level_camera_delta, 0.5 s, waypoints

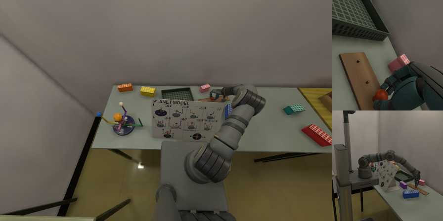R 375 716 550, 0 100 0, -57 0 82, 19, tips 13 22 105, 18 53 106, 4 54 105. Base. Camera 752, 0 86 52, 100 0 0

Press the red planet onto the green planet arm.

R497481499500500500482t501515496i500490497m500495498 B500500500
